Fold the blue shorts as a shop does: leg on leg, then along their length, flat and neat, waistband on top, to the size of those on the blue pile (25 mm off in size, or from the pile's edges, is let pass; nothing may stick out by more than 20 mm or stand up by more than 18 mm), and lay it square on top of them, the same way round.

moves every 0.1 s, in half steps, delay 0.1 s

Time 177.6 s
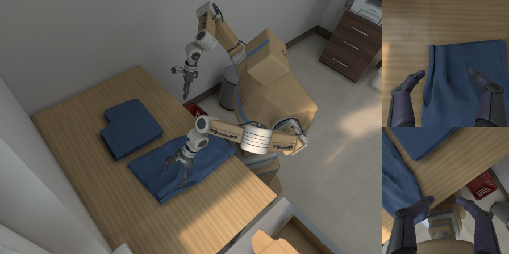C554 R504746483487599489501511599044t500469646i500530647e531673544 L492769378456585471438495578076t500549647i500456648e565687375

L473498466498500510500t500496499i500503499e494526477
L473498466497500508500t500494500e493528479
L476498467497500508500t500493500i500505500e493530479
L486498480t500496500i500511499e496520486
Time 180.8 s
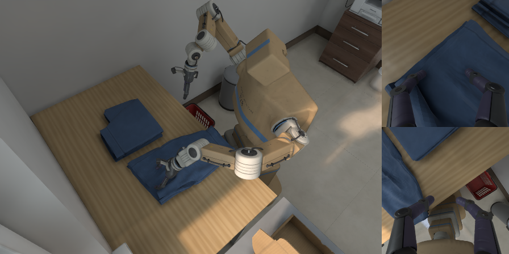C554 R504746483487599489501511599044t500469646i500530647e531673544 L475785386441581499498500600079t500548646i500452646e561707363

L533498485
L528498478
L523498474
L521496475
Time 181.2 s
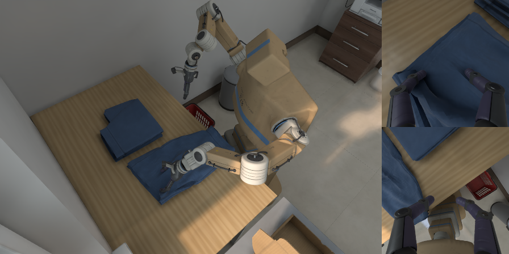C554 R504746483487599489501511599044t500469646i500530647e531673544 L481785382441581499499500600079t500548646i500452646e566706358

L521496475
L523498474
L523498474
L522498477
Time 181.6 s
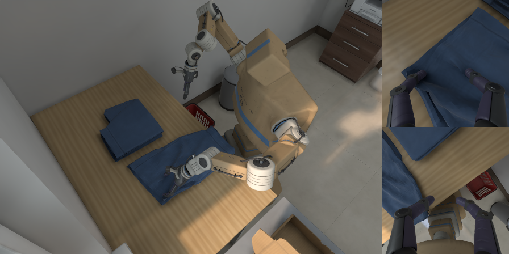C554 R504746483487599489501511599044t500469646i500530647e530673544 L485785376441581499499500600079t500549646i500452646e570706353

L516498486
hold
hold
hold
L502482499500498500500
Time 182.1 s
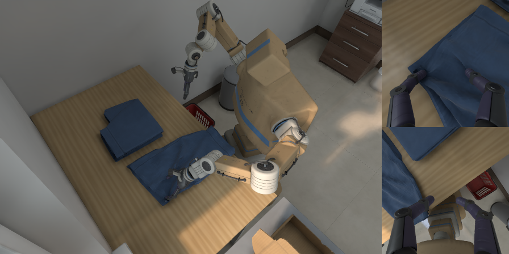C554 R504746483487599489501511599044t500469646i500530647e530673544 L488785374441581499499500600079t500549646i500452646e573706350

L504468498
L504462500
L505462502500498500500
L510458507501488497500
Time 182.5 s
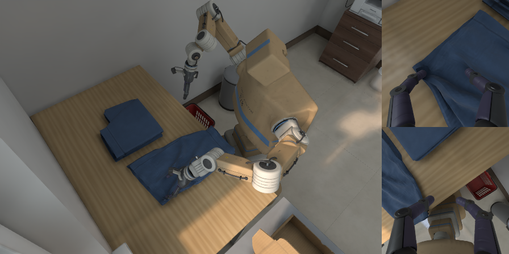C554 R505746483487599489501511599044t500469646i500530647e530673543 L488780373441581499498500600079t500549646i500452646e575703350

L515456513503476497500
L519454518503470497500
L519454518503470497500
L519454518502472495500
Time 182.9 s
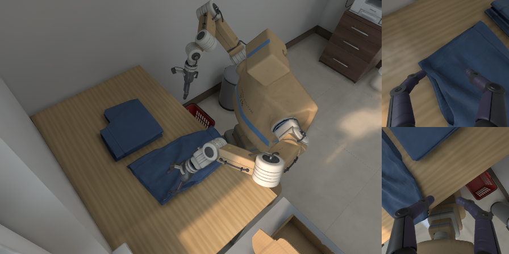C554 R504746483487599490501511599044t500469646i500530647e530673543 L490772375443582492483498599080t500549646i500452646e575697354

L519454518502472495500e489462543
L518454516502470495500
L518454516505470496500
L518454516505470496500
